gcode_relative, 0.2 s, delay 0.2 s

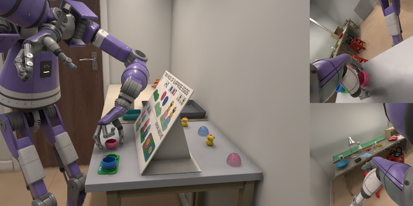R 427 -242 329, 74 -9 -67, -13 -99 0, 96, tips 15 -12 123, 21 106 124, 4 106 125, -13 107 122. L 402 -7 23, 27 -15 -95, 49 87 0, 62, tips 15 -8 124, 24 -85 125, 7 -85 125, -10 -40 66. Base. Camera 955 -614 408, -50 83 -27, 86 52 1

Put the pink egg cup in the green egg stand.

T2 G91 G1 X0.0 Y0.0 Z0.0 A0.0 B0.0 C0.0 S44.5
T2 M100 (thumb) 0.0 -9.3 0.0
T2 M100 (index) 0.0 8.8 0.0
T2 M100 (middle) 0.0 9.3 0.0
